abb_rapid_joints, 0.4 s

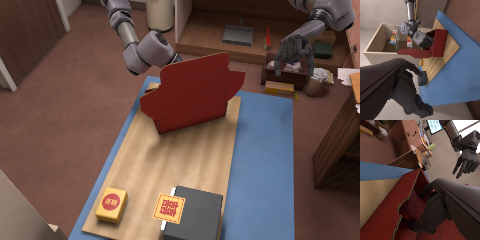R joints -25 16 108 -120 58 72, 313 -140 861, 46 5 -88, 4 100 7, 33, tips 15 11 124, 23 74 125, 5 45 62, -12 43 55, -28 40 51. L joints -12 15 115 -114 65 65, 398 105 994, 71 -22 -67, 19 97 -11, 51, tips 15 -2 125, 25 -92 126, 5 -44 74, -11 -40 66, -27 -38 60. Torso joints 549. Base. Camera 918 -383 1515, -63 19 -75, 29 96 0
T_ROB_R: MoveAbsJ [-25.0,15.9,108.0,-120.2,58.1,72.3], vmax, fine, tool0;
T_ROB_R: g_MoveTo 33.5;
T_ROB_R: Set_thumb [14.9,11.0,124.4];
T_ROB_R: Set_index [23.0,74.3,125.2];
T_ROB_R: Set_middle [5.0,44.6,62.4];
T_ROB_R: Set_ring [-11.8,43.0,55.3];
T_ROB_R: Set_little [-27.7,39.9,50.8];
T_ROB_L: MoveAbsJ [-12.4,15.3,115.4,-113.8,64.9,64.5], vmax, fine, tool0;
T_ROB_L: g_MoveTo 51.2;
T_ROB_L: Set_thumb [15.2,-1.5,124.5];
T_ROB_L: Set_index [24.6,-91.9,125.6];
T_ROB_L: Set_middle [5.0,-43.7,74.3];
T_ROB_L: Set_ring [-11.3,-40.0,66.2];
T_ROB_L: Set_little [-27.0,-37.5,59.9];
Set_torso [548.9];
Set_base [0.0,0.0,0.0];

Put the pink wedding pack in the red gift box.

T_ROB_R: MoveAbsJ [-25.0,15.2,106.5,-120.1,57.2,70.2], vmax, fine, tool0;
T_ROB_R: g_MoveTo 17.9;
T_ROB_R: Set_thumb [16.2,25.8,122.7];
T_ROB_R: Set_index [22.0,59.8,122.2];
T_ROB_R: Set_middle [5.0,44.6,62.3];
T_ROB_R: Set_ring [-11.6,42.6,55.6];
T_ROB_R: Set_little [-27.5,39.9,50.8];
T_ROB_L: Set_thumb [15.2,-1.8,124.0];
T_ROB_L: Set_index [25.2,-91.8,125.6];
T_ROB_L: Set_middle [5.0,-43.6,73.6];
T_ROB_L: Set_ring [-11.2,-40.0,65.5];
T_ROB_L: Set_little [-27.0,-37.5,60.0];
